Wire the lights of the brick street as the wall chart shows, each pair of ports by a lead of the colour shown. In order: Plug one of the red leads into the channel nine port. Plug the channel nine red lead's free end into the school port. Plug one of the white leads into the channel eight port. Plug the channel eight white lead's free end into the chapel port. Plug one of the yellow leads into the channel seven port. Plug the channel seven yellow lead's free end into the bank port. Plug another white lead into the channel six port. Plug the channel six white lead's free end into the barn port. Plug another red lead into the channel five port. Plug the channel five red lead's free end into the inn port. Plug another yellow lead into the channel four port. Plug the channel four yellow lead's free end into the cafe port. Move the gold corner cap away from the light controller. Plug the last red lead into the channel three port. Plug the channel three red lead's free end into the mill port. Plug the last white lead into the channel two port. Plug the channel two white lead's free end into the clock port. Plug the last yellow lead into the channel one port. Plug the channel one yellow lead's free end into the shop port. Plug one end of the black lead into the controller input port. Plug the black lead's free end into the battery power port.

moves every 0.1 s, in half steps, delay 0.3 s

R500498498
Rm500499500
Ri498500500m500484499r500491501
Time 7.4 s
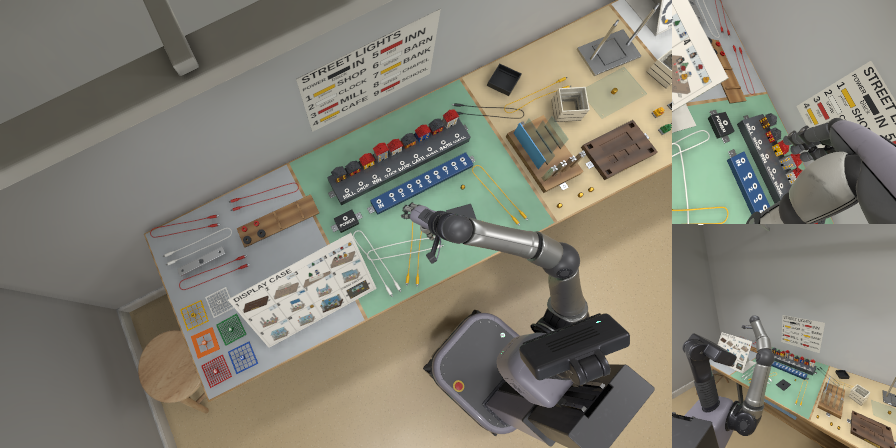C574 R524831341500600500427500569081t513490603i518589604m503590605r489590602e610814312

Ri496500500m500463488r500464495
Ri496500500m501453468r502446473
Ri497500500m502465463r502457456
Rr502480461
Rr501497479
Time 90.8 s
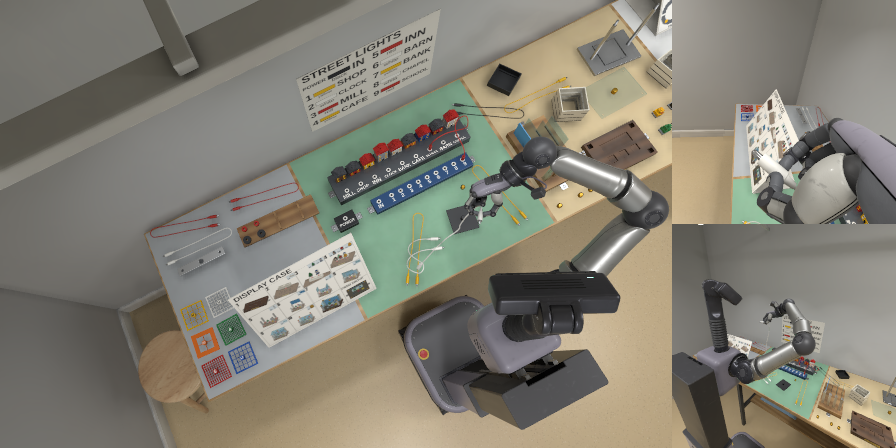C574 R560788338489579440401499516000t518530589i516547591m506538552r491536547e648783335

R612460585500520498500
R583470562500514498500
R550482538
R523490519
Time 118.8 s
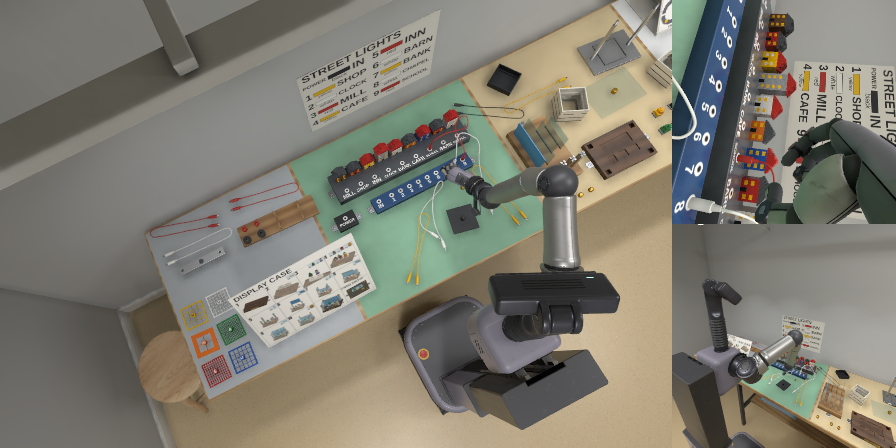C574 R560892407503571570407476527011t514523590i514556591m505536562r491533555e608797358

R504500494486492503500
R510502492472482505500
R514504491462476506500
R516504491460474504500
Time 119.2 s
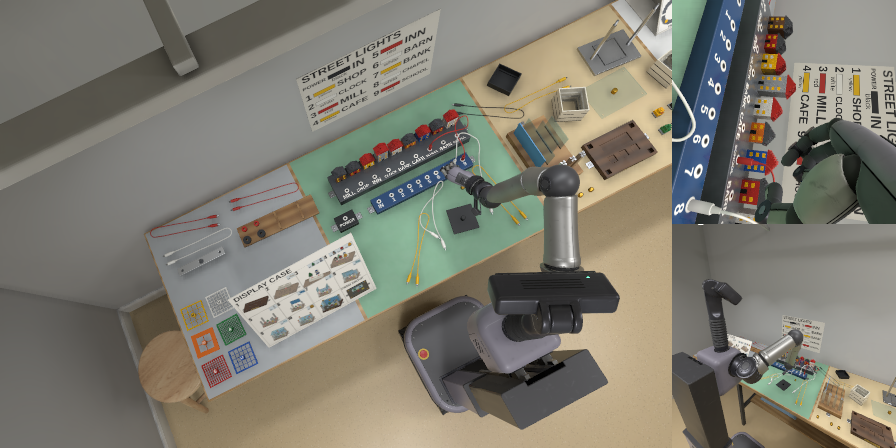C574 R560892407501573569406477526011t514523590i514556591m505536562r491533555e609797357

R516504491464478502500
R514504491468480501500
R507506488468480501500
R508506490470482501500e627624478
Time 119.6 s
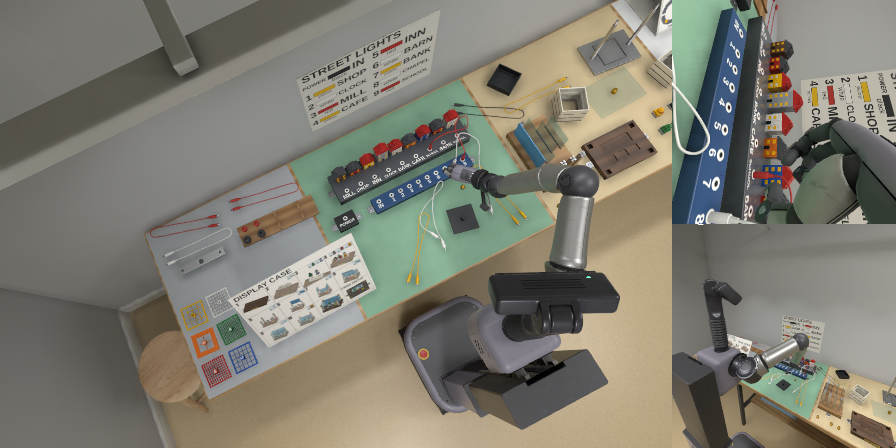C574 R562893405491585552404478519011t514523590i514556591m505536562r491533555e620797357

R520502499472486499500e609632473
R528500501474488497500
R524498499474486499500
R514498493472484501500
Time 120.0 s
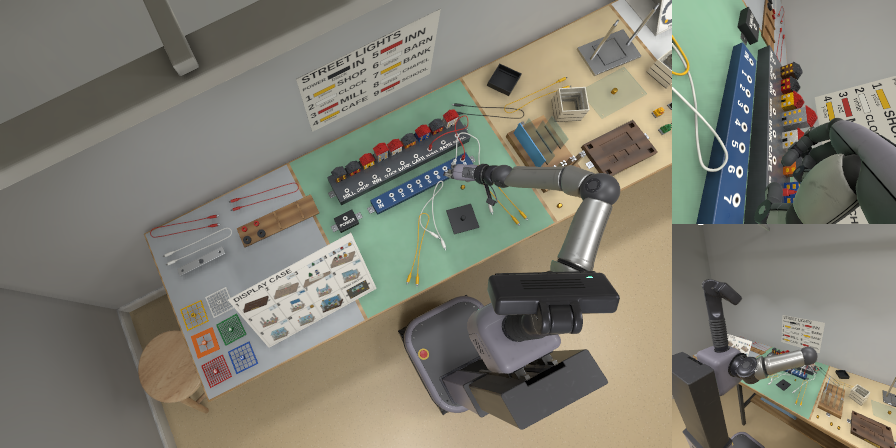C574 R562895402486593534403481512011t514523590i514556591m505536562r491533555e638809356

R512502491462480498500
R517506489450472498500
R521508485438468495500
R521510483432466493500
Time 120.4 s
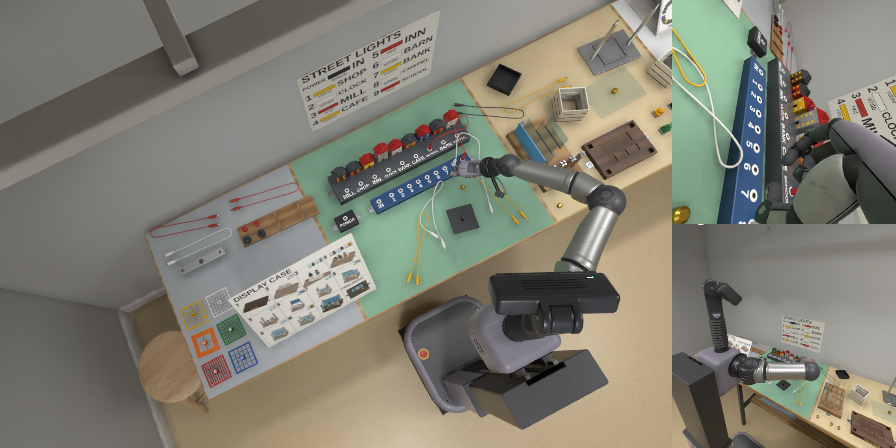C574 R566895402486597519402484507011t514523590i514556591m505536562r491533555e647824353

R523510483430464489500
R525510481431464487500
R529510477437462483500
R535512474449458480500
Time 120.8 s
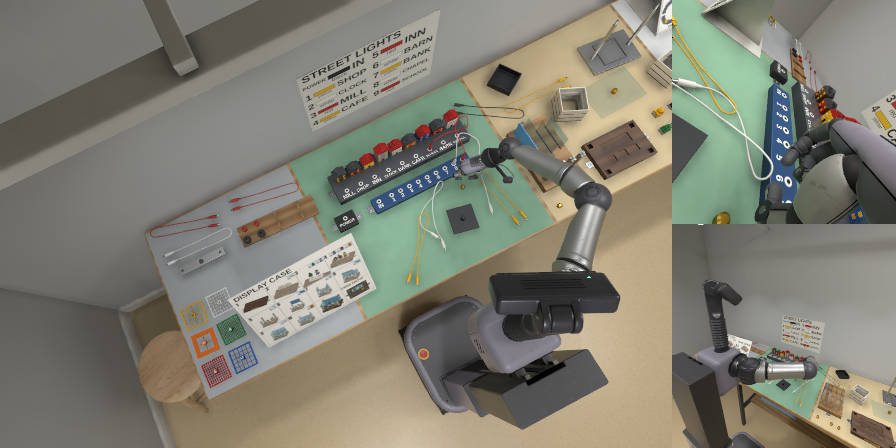C574 R570898399489598483401488495011t514523590i514556591m505536562r491533555e641828356

R542514468463454478500
R548518464477450479500
R550518464489452483500
R546516468495456488500
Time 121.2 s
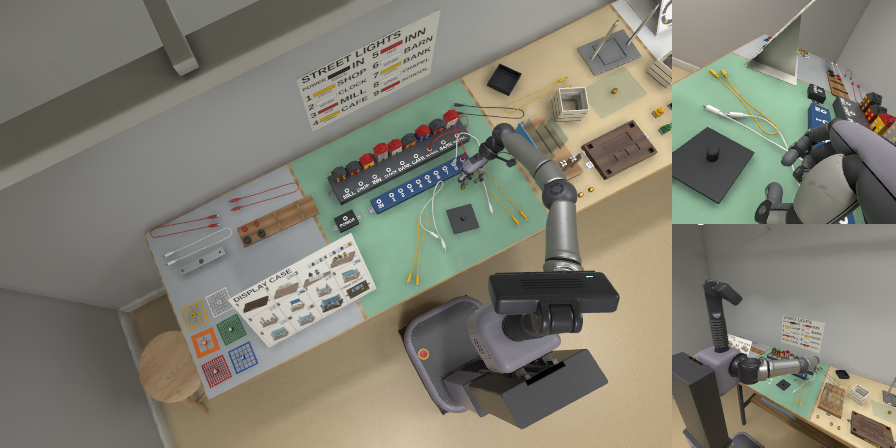C574 R576900395506587450403493476011t514523590i514556591m505536562r491533555e622835361

R537512476498464492500
R527508481500474496500
R515504489500484498500
R508502492500492498500
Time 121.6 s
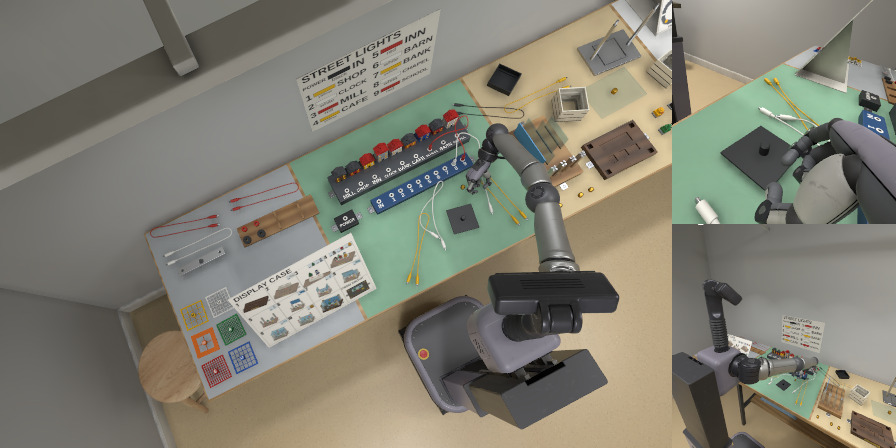C574 R584903390527581448412498452011t514523590i514556591m505536562r491533555e612840361

R502500496
hold
hold
hold
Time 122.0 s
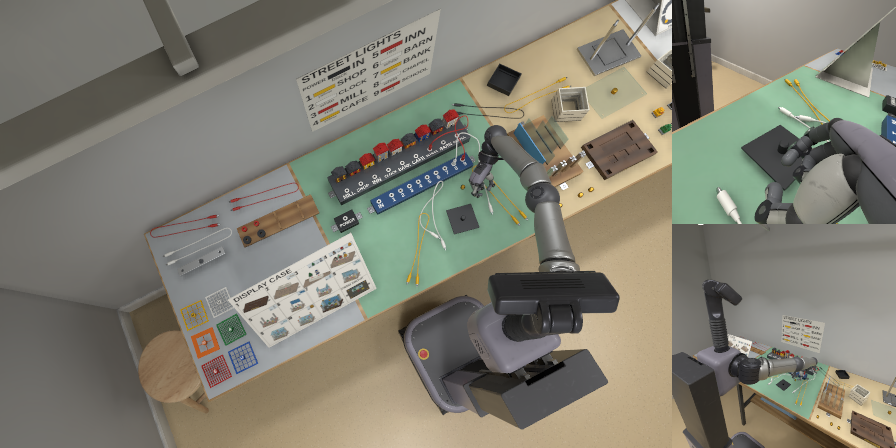C574 R587904388532581451417499444011t514523590i514556591m505536562r491533555e612840361

B503499494
B510497480
B520494462
B527492448
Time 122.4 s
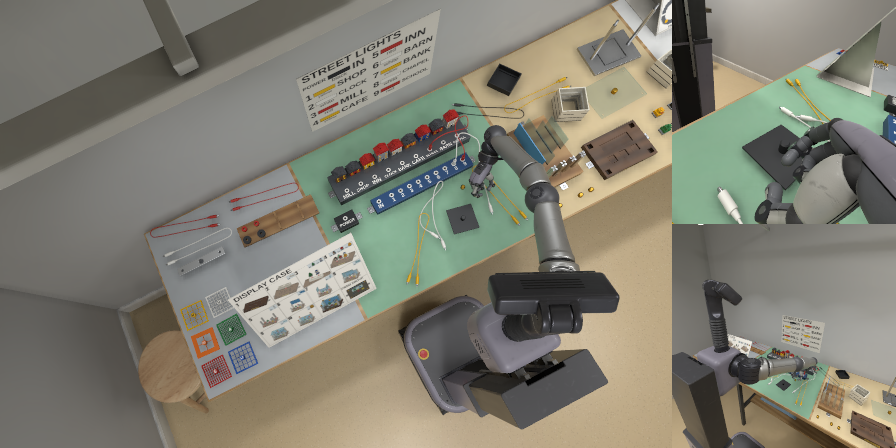C574 R587904388533581451417499444011t514523590i514556591m505536562r491533555e612840361

B531490441
B530490442
B525492450
B517495465
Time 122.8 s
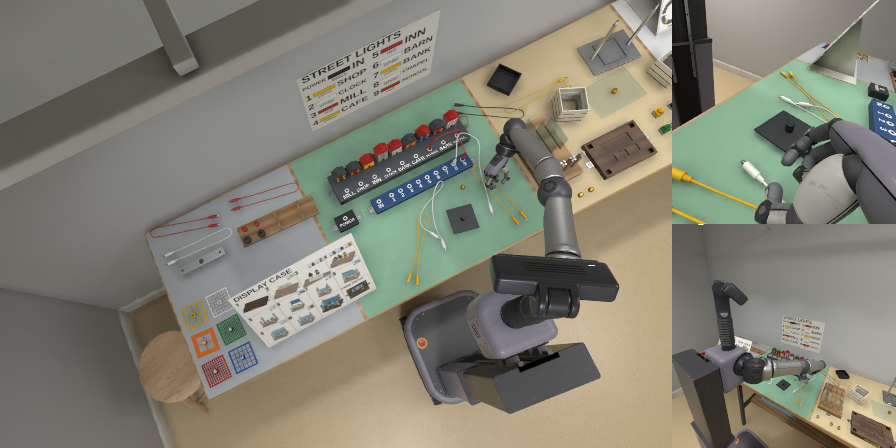C574 R602904396526581447411500454011t514523590i514556591m505536562r491533555e621840365

B508497484
hold
hold
hold
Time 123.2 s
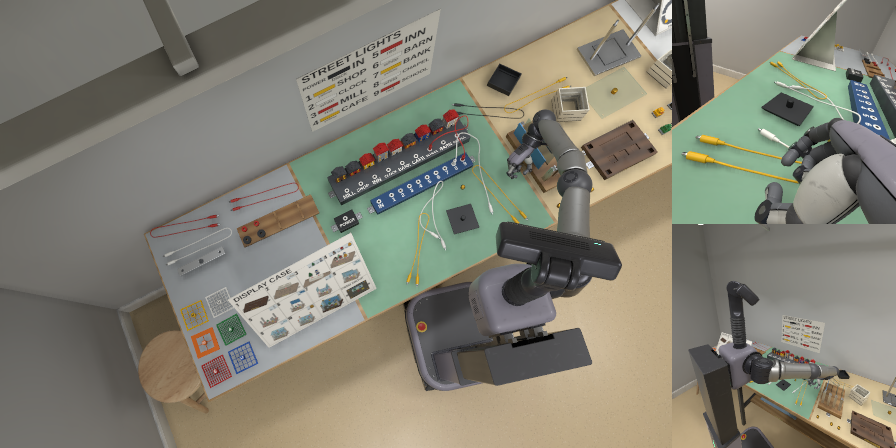C574 R618904403519581444406499467011t514523590i514556591m505536562r491533555e635840370

hold
hold
hold
hold
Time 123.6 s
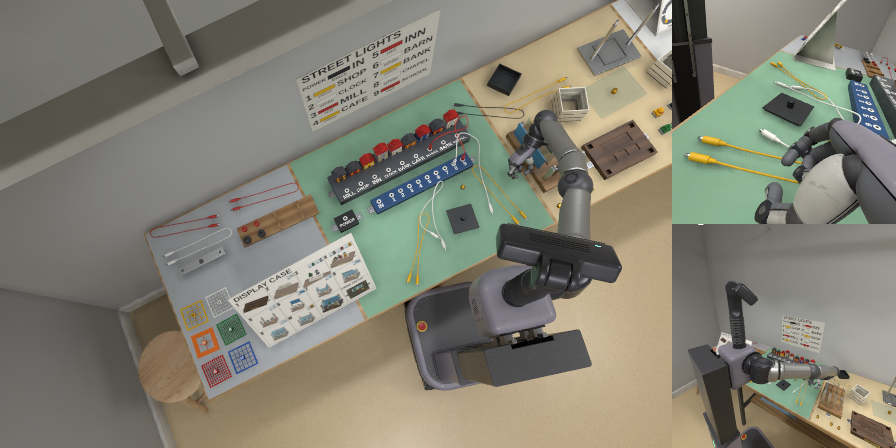C574 R618903402519581444406499466011t514523590i514556591m505536562r491533555e635840370

R486502491500502500500
R473510483500506500500
R447524470500512500500
R426534457500516500500
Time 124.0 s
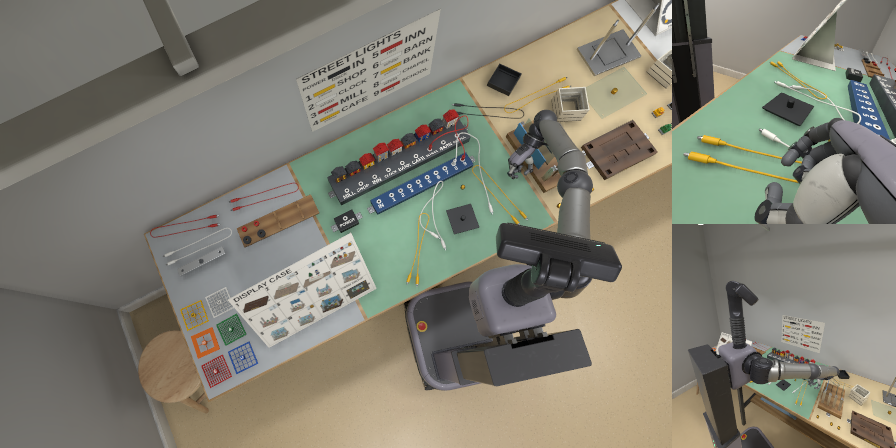C574 R618904402519581444406499466011t514523590i514556591m505536562r491533555e635840370

R408542448500520500500
R403542443502520500500
R414538450502516500500
R432528459502512500500
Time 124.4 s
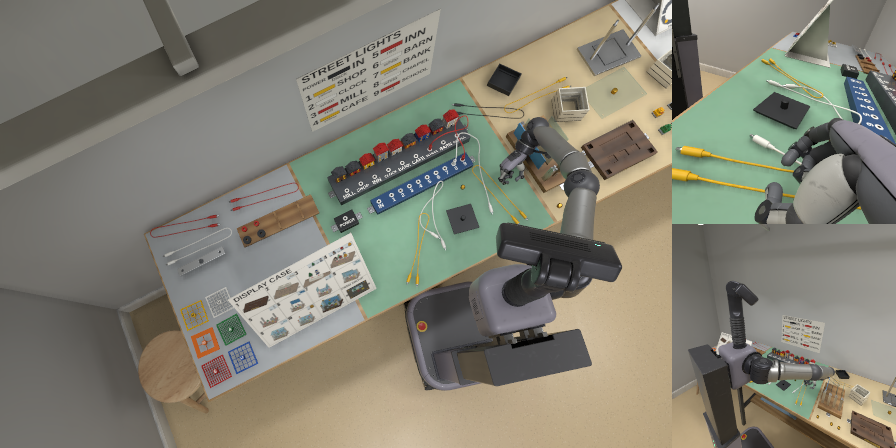C574 R610908398516581443404500472011t514523590i514556591m505536562r491533555e639839369

R453520472
R471512483
hold
hold
